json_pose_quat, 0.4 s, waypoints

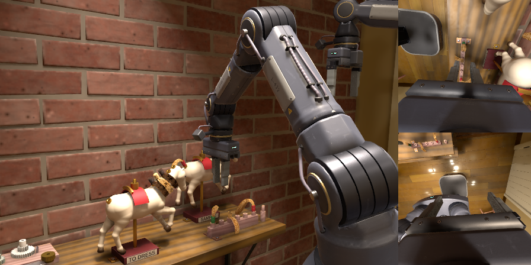R 331 -219 424, 0 0 -100, 0 -100 0, 110. L 529 68 164, 2 -4 -100, 100 0 2, 26. Base. Camera -218 725 423, 79 -61 -12, -61 -79 2
{"right": {"position": [0.331, -0.219, 0.424], "rotation": [0.000, -1.000, 0.000, 0.001], "gripper": 0.110}, "left": {"position": [0.529, 0.068, 0.164], "rotation": [0.021, 0.706, 0.707, -0.006], "gripper": 0.026}, "base": [0.000, 0.000, 0.000]}

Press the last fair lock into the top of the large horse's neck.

{"left": {"position": [0.524, 0.049, 0.108], "rotation": [0.007, 0.707, 0.707, 0.009]}}
